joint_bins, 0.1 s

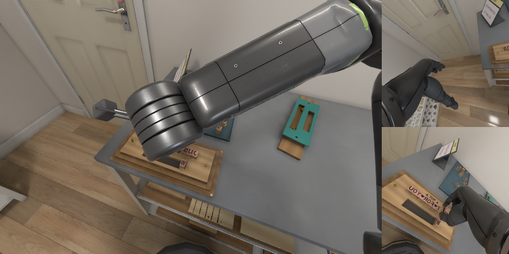R joints 140 17 -106 126 87 -91 129, 420 -47 85, 1 0 -100, 90 -43 1, 6, tips 15 31 124, 16 61 125, 7 44 64, -10 41 57, -22 41 52. L joints 25 113 33 118 111 -85 38, 385 334 276, 0 0 -100, -100 0 0, 96, tips 15 12 123, 21 -106 124, 4 -106 125, -13 -107 122, -28 -104 102. Torso joints 136. Base. Head -12 35. Camera 198 -16 405, 64 -17 -75, -20 -98 5

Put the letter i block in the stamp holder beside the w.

126 122 127 129 129 127 138 0 128 128 128 128 128 128 128 128 128 128 128 128 128 128 128 128 128 128 128 128 128 128 255 128 128 128 128 128 128 128 128 128 128 128 128 128 128 128 128 128 128 128 128 128
